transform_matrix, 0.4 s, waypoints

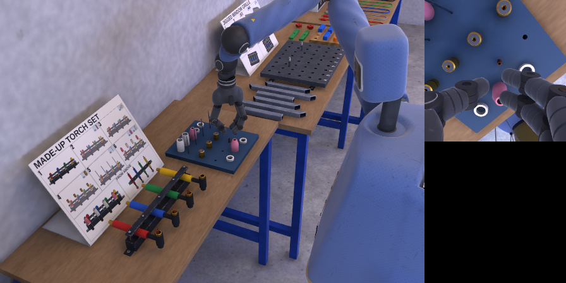R 618 -221 79, 0 0 -100, -68 -73 0, 14, tips 0 -19 176, 15 17 178, -15 17 178. Base. Camera -79 963 998, 45 -68 -58, -86 -52 -5
matrix: 0.734 -0.680 -0.003 0.618 -0.680 -0.734 0.003 -0.221 -0.004 0.000 -1.000 0.079; gripper: 0.014; thumb: 0.000 -0.019 0.176; index: 0.015 0.017 0.178; middle: -0.015 0.017 0.178
base: 0.000 0.000 0.000

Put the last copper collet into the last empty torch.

matrix: 0.730 -0.684 -0.002 0.620 -0.684 -0.730 -0.004 -0.231 0.001 0.004 -1.000 0.071; index: 0.015 0.016 0.177
base: 0.000 0.001 0.000
